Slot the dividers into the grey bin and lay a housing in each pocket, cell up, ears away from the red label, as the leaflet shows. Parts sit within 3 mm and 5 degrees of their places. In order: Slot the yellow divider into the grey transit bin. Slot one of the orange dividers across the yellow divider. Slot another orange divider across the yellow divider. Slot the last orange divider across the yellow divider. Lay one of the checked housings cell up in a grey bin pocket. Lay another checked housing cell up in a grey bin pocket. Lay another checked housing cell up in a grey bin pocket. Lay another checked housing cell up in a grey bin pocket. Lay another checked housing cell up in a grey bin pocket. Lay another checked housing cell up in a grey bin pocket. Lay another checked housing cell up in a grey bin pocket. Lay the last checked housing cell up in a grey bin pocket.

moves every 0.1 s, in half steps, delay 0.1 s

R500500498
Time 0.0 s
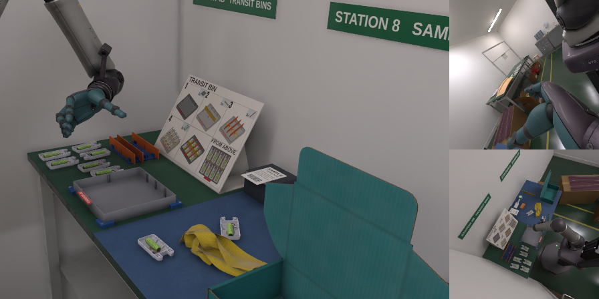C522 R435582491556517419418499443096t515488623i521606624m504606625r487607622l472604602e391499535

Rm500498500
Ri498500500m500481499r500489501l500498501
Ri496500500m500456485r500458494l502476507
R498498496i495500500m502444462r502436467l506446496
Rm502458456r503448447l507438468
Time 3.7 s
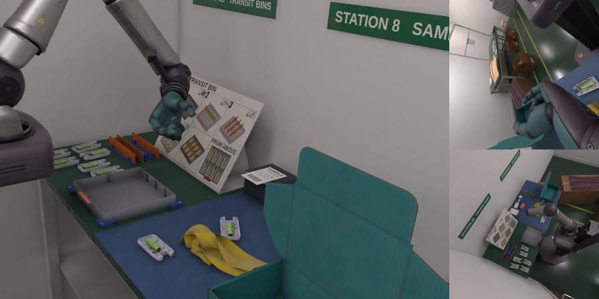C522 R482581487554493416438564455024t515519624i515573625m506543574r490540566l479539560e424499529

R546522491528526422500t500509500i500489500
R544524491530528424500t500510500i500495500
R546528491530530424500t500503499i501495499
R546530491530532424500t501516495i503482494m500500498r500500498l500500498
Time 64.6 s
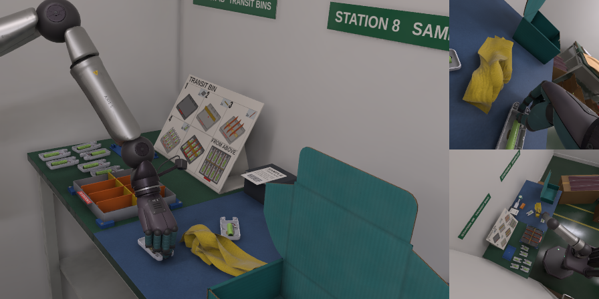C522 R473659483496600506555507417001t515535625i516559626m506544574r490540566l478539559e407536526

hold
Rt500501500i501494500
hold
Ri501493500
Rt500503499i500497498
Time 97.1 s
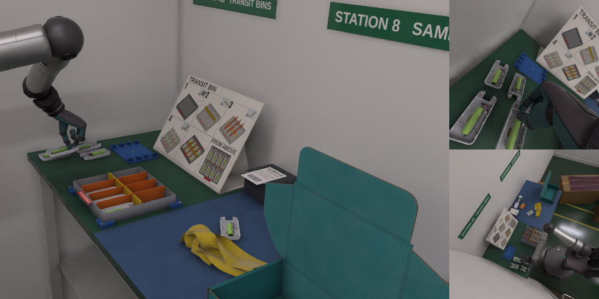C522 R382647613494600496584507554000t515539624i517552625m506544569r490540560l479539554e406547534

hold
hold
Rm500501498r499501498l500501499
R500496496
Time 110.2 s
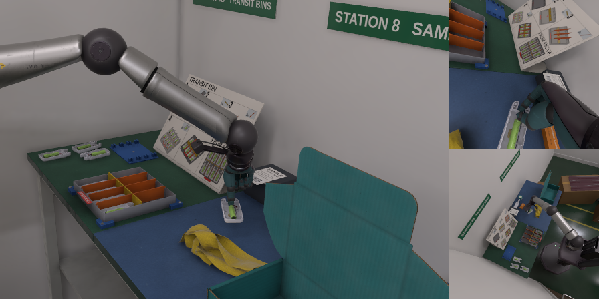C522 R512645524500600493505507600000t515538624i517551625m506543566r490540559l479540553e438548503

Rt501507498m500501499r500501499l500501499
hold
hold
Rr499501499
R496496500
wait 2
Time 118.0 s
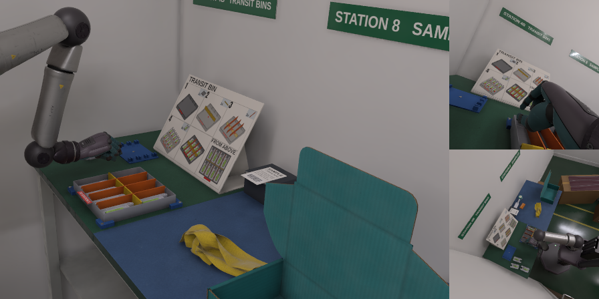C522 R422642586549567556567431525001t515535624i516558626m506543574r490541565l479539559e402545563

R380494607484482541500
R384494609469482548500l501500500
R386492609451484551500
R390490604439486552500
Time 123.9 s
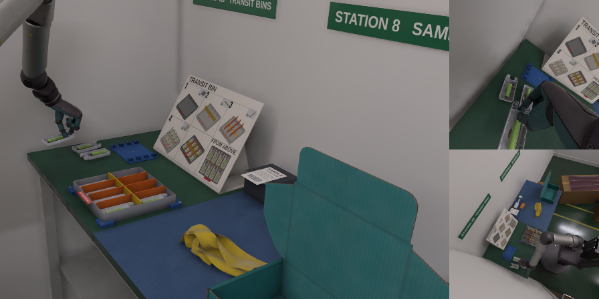C522 R378642623490599502583507555000t514538624i517551624m507545564r490542557l478541552e387517558

R624498397
R624498395502506498500
R626498395502506498500
R624498393502508498500e562484424
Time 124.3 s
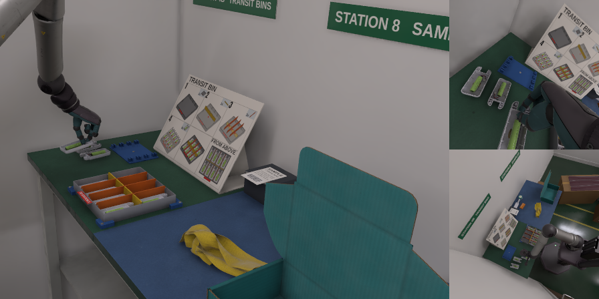C522 R400641605491600504585506552000t514538624i517551624m507545564r490542557l478541552e397510546

R626498395502508498500
R626498395502508498500
R626500395502506498500
R626500395502506496500
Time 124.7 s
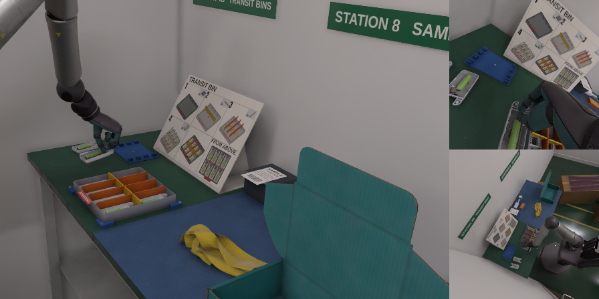C522 R418641591492600505587504549000t514538624i517551624m507545564r490542557l478541552e405509536

R624498395502506496500
R624498395502506498500e552506401
R620500399502506498500e548510401
R613502403e545514405
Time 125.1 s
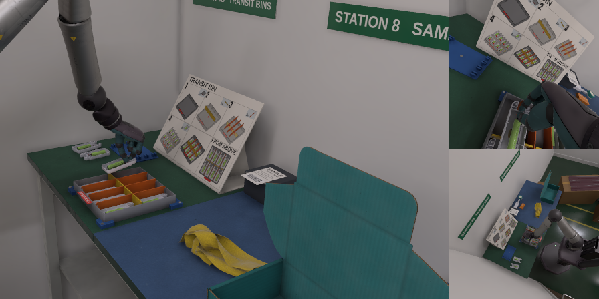C522 R439641575494600506589502546000t514538624i517551624m507545564r490542557l478541552e414508522

R592510423
R567520442500502498500
R538522466
hold
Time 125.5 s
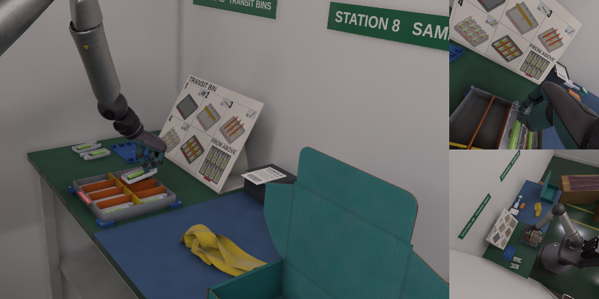C522 R456643561495600507589502545000t514538624i517551624m507545564r490542557l478541552e422512508

R506506494
hold
hold
hold
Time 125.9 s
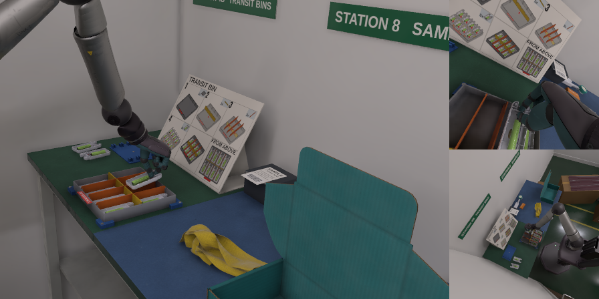C522 R457645560495600506590501544000t514538624i517551624m507545564r490542557l478541552e422513507

hold
hold
hold
R496498500
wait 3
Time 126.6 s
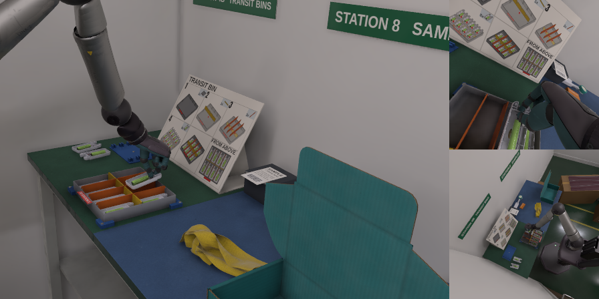C522 R457645560495600506590501544000t514538624i517551624m507545564r490542557l478541552e422513507

R500506498
R502514500502502502500
R502526500
R502534500
R500540500
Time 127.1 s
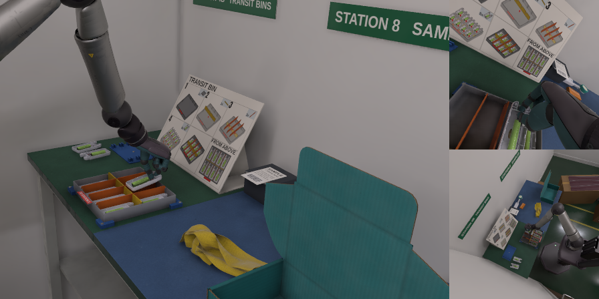C522 R457647560495600507590502544000t514538624i517551624m507545564r490542557l478541552e424515507

R498542500500500498500
R498540498506500492500
R498538498511500483500
R498530496517500477500
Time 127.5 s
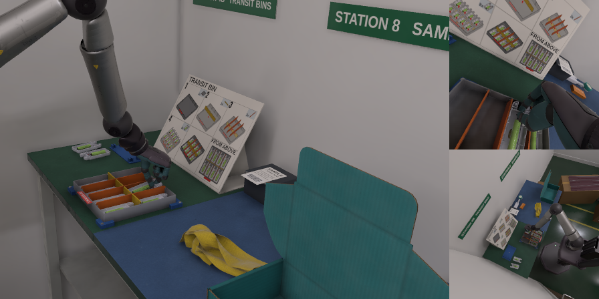C522 R457654561496600508590501544000t514538624i517551624m507545564r490542557l478541552e428522507

R496522496518500473500
R494512496519500475500e529566450
R494506498517500479500e522554459
hold
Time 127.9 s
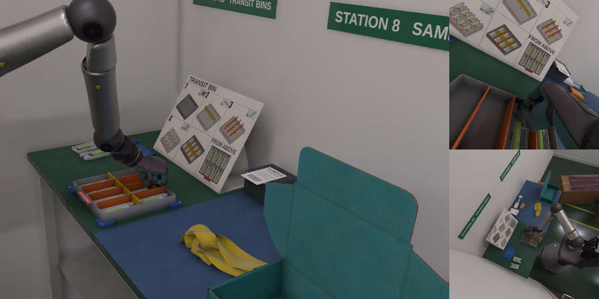C522 R458658560508598516589485543000t514538624i517550624m507545564r490542557l478541552e434532499

R496504498506500492500
Rt502505499i500496499r500501500
hold
Rt503505499
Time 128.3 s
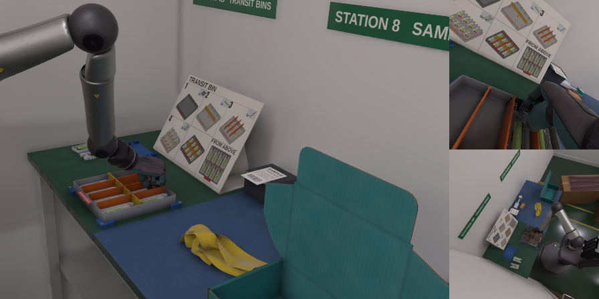C522 R458657560514597521588479542000t514539624i517550624m507545564r490542557l478541552e435536496

hold
R498504498506500492500t501502499i500498499
R496502496515500479500t499500500i500500499
R494500494524500465500t500498500i500502500
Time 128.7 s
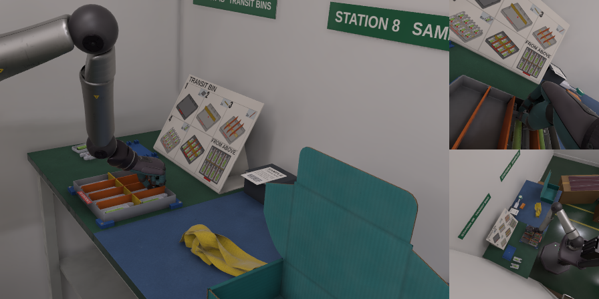C522 R458657560517596523587474542000t514538624i517550624m507545564r490543557l478541552e436537495

R492496494532500456500t500497500i499504501e523596455
R490494493533500454500i499504501
R490492493535500452500
R488478495530500460500t500497500
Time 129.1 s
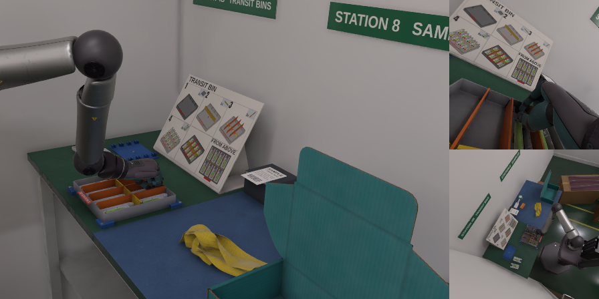C522 R457656560536586536580452536000t514537624i516553625m507545564r490543557l478541552e438548490

R490452499520500473500
R479432513511486485500t500499500i500502500m500500501r500499501l500500501
R458426536504460492500i500503500m500501503r500499502l500500503
R439442556501436488500t501501501i500504501m500501504r500497504l500499503
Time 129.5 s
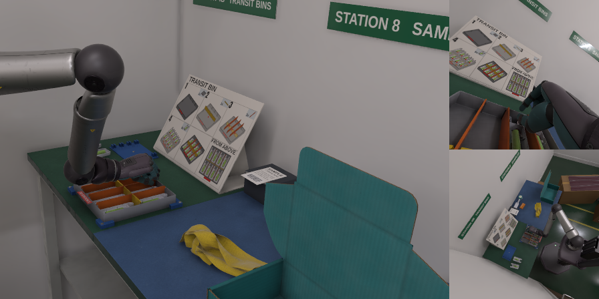C522 R456648561546576546571437532000t514535624i516554625m507545565r490542558l478541552e439554487

R430464564501422480500m500499506r500499506e493460518
R429484560504420470500m500499504l501498503
R435496554506420460500i499501500l501499503
R439500552505422454500m500500502r500500502l501499503
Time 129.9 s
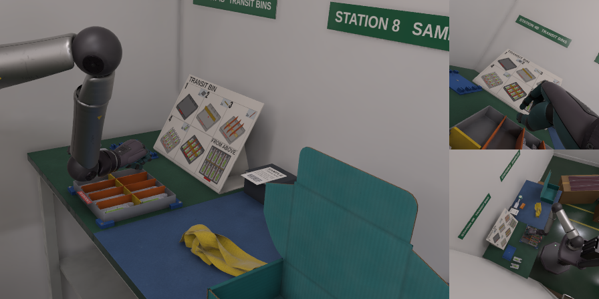C522 R445642572533570563545430555001t515535625i516558626m507544570r490540564l478539556e438546490

R441502551503422450500r500500502
R443502551497424448500m500500502l500500502
R443502551493428446500m500500502
R445502551489430443500
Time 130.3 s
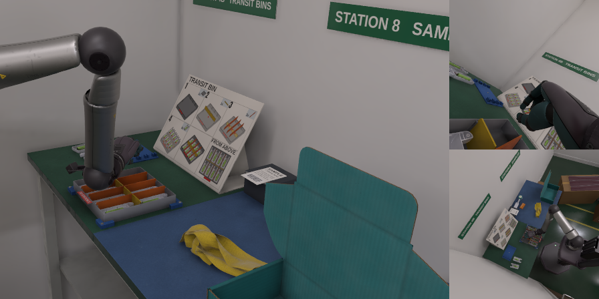C522 R435642581521562575498423564001t515536625i516559626m507544572r490541566l479539559e438547498

R445500551487434441500
R445498551484438437500
R445498549484442435500
R445496551480442433500
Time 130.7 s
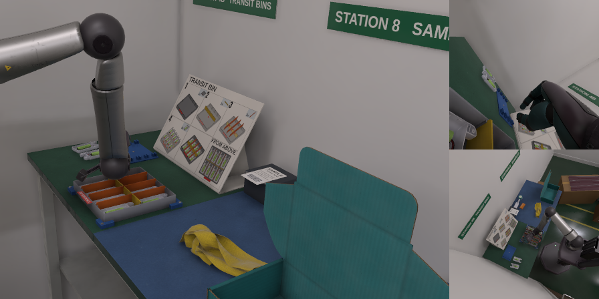C522 R425642590514562577446439559001t515536625i516559626m507544574r490541566l479539559e434540515

R443496553474444433500
R441496555466444438500
R441494555457444444500
R443494555449444453500
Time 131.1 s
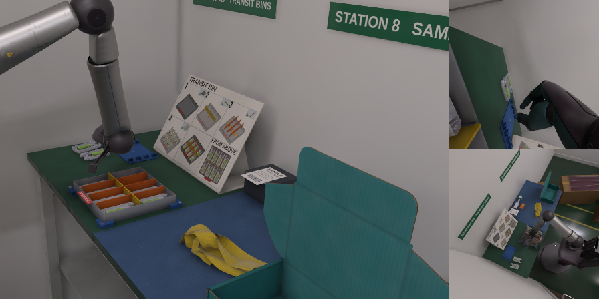C522 R416642599514569571414473543001t515536625i516559626m507544574r490541566l479539559e423527530

R445492557444444461500
R447492557440444467500
R449490557436444472500
R449492557436440476500
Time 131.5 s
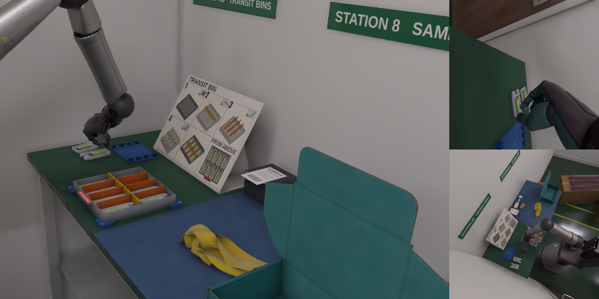C522 R408642606510584553402499521001t515536625i516559626m507544574r490541566l479539559e408519543

R447494559437438482500
R445500559439434485500
R443506561443432489500
R443520559449430489500e411620595
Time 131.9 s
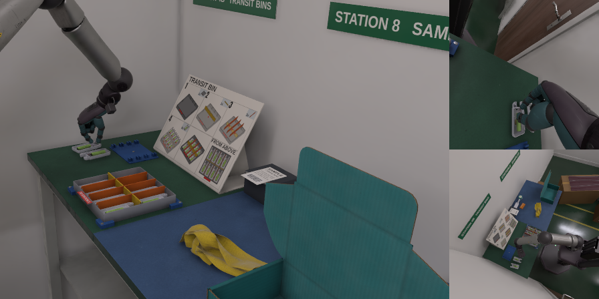C522 R399642615506597525402510484001t515536625i516559626m507544574r490541566l479539559e388522561

R445538555459428490500e411642587
R452556541472438494500e424640568
R467566524486452495500e443620547
R484556509494472498500e469584524
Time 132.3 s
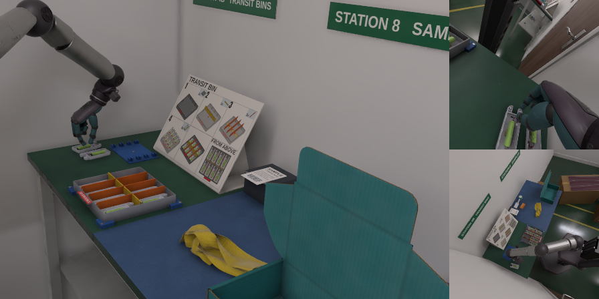C522 R391648623505600505415507447001t515536625i516559626m507544574r490541566l479539559e374542575

R494536500e485548511
hold
R500504498502498500500
hold
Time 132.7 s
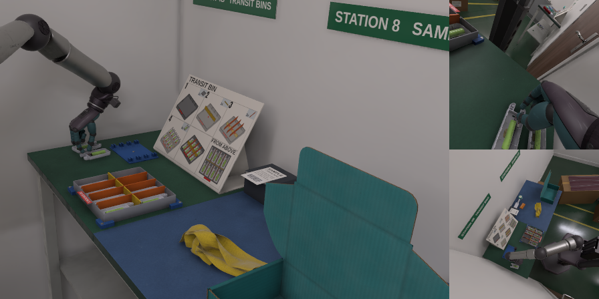C522 R390654624505600504420506440001t515536625i516559626m507544574r490541566l479539559e370552578

hold
hold
R500502496
R500508494500500498500
R498512494
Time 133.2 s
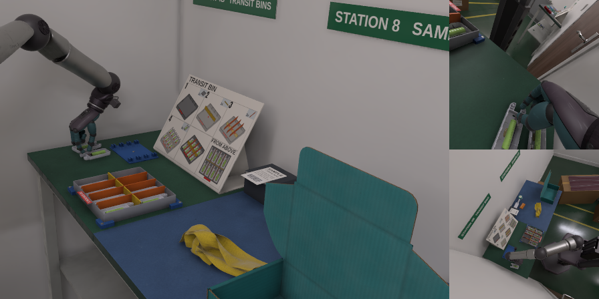C522 R390655624505600505421507440001t515536625i516559626m507544574r490541566l479539559e370552578

R498514496
R498514498
R500514498
R500514498
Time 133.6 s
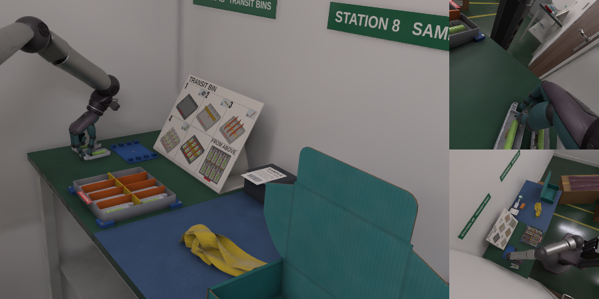C522 R390657623506600504421507440001t515536625i516559626m507544574r490541566l479539559e370554579

R500514496
hold
hold
R500502498t500499500
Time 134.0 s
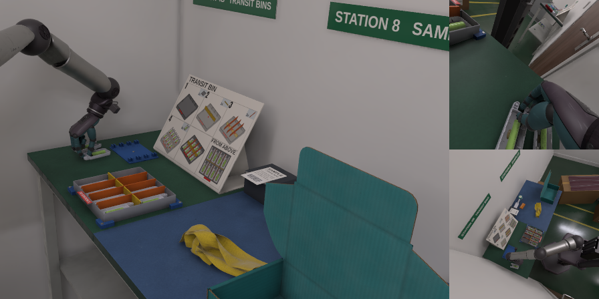C522 R390659623506600505421507440000t515536624i516559626m507544574r490541566l479539559e370555579

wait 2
Rt500498500
Rt500499500i501494500
hold
Ri501494500
Rt500501500i500497499m500499500
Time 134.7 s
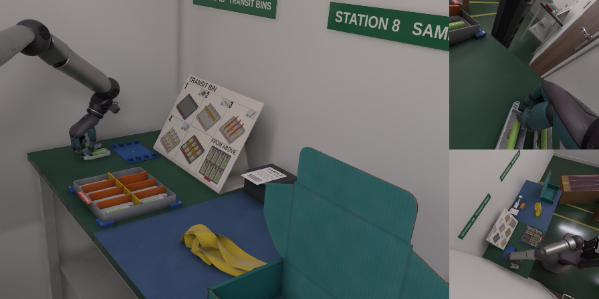C522 R390659624506600505421508440000t515537624i516555626m507544574r490541566l479539559e370556579

R500496496t500506498i501494497m500499498r500500498l500500498
R500482496i501494497m500500497r500500497l501500497
R500464496t500507498i501494498m500500497
R498438496m500500497r500500497l501501497
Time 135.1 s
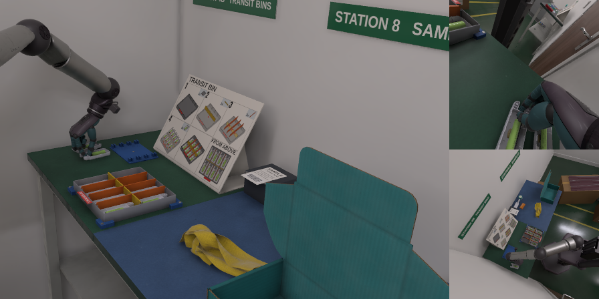C522 R390659623506600504421507440000t515538624i517551625m507543572r490541564l479539558e370555579

R498426496t501506499m500500497r500500497
R498428498m500500497l500500498
R500442498m500500497r500500497l500500498
R500464498
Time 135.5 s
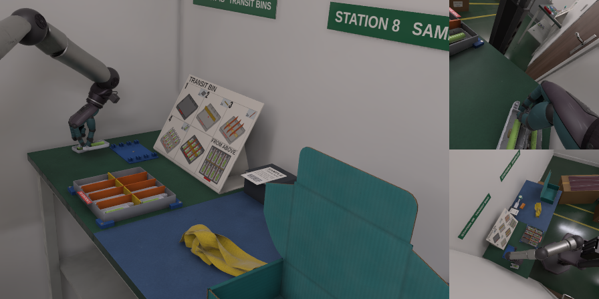C522 R390649623506600505421507440000t515538624i517551625m507544568r490540561l479540555e369547578

Rt501507498m500500497r500501498l500501498
hold
hold
Rm500501499r499501499l500501499
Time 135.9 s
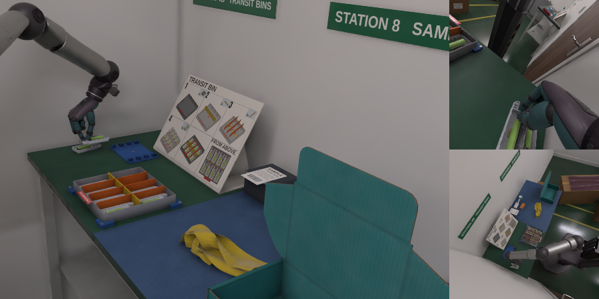C522 R390645624506600504421507440000t515538624i517551625m507544565r491541558l479540553e368545577

hold
R500498496
R504494492500506500500
R513484483500518500500
R528476472500536500500
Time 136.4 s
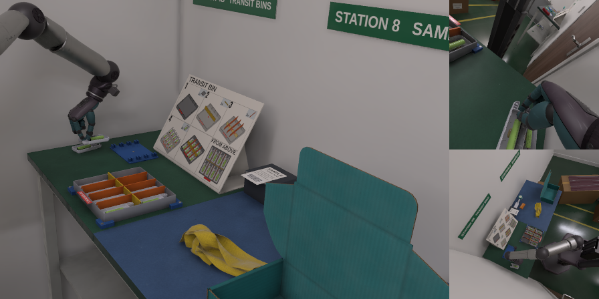C522 R390645623506600504420507441000t515538624i517551625m507545564r490542558l478541552e368544577

R544476459500556502500
R555484449500572502500
R559492445500582502500
R557496447500586502500
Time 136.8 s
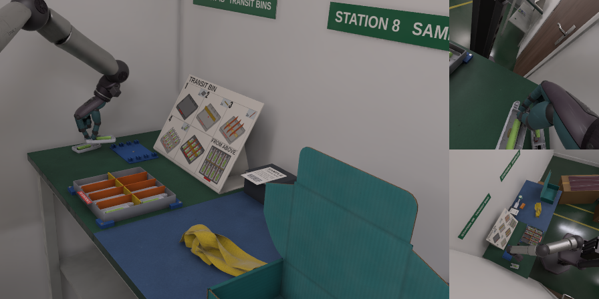C522 R397642617506600502406507467000t515538624i517551625m507545564r490542557l478541552e372538575

R553496449500588502500e546456467
R551498451500588502500
R549498453500588502500
R548498455500586502500
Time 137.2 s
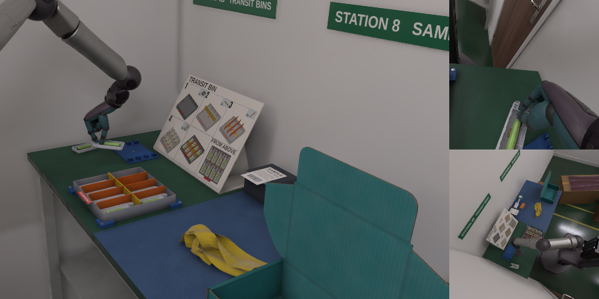C522 R407642609505600499402505521000t515538624i517551625m507545564r490542557l478541552e380529568

R548498457500586502500
R546498457502586502500
R546498457502588502500
R546498457502588502500
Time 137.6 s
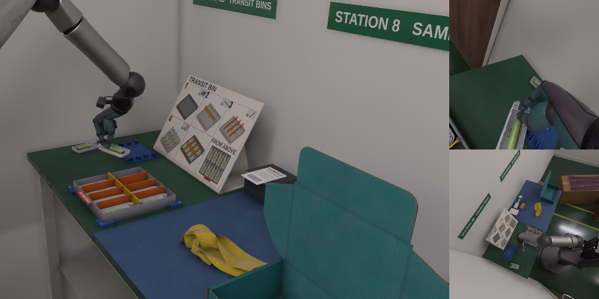C522 R413642603503600497420504559000t515538624i517551625m507545564r490542557l478541552e383524565

R544498457502586500500
R544498457502586500500
R544498457502586500500
R544498455502588500500
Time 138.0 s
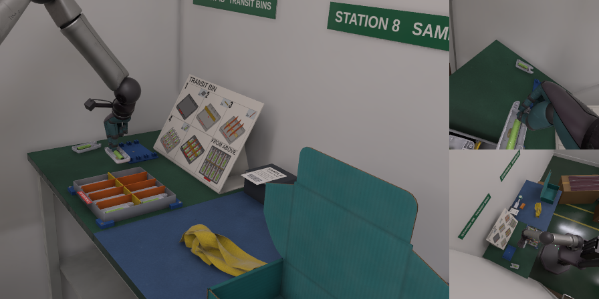C522 R421642596501600497462503593000t515538624i517551625m507545564r490542557l478541552e386517559

R544498455502586500500
R546498455502586500500
R546498455502586500500
R547498453502588500500
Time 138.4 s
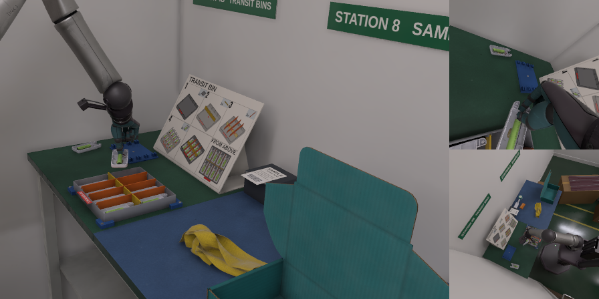C522 R428641590499600499503502600000t515538624i517551625m507545564r490542557l478541552e387514556

R547498451502588500500e482490503
R551498449500588500500e477496511
R553500447500586498500
R557500445500584498500
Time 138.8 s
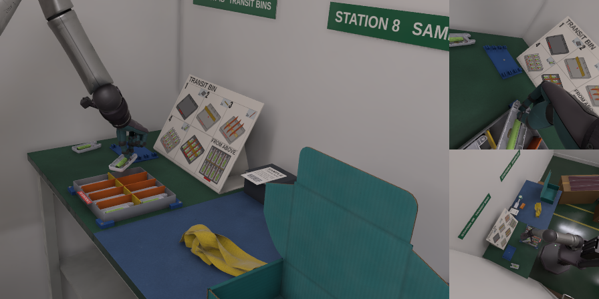C522 R436641583498600500550501587000t515538624i517551625m507545564r490542557l478541552e385512555

R559502443502580498500
R559506445502572498500
R549516453502554498500
R536522466500536498500
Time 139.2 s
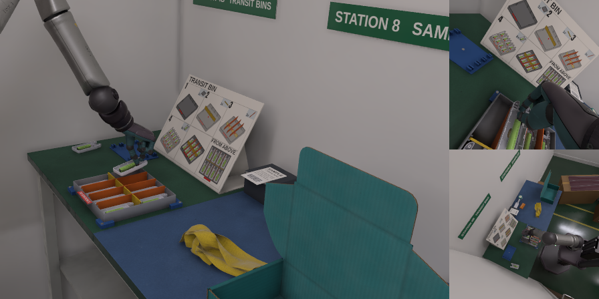C522 R445642575499600501582500558000t515538624i517551625m507545564r490542557l478541552e382513558

R521518479
hold
hold
hold
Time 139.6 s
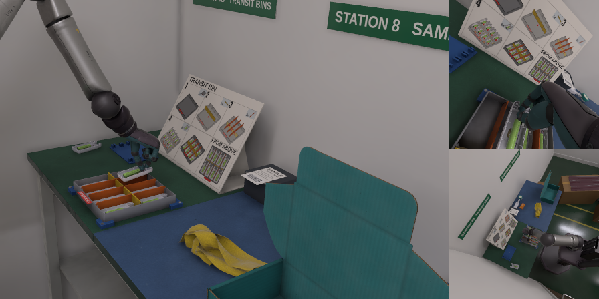C522 R449645572500600501588500548000t515538624i517551625m507545564r490542557l478541552e383517561

hold
hold
Rt502507498i501495498r500501499
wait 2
R500506498
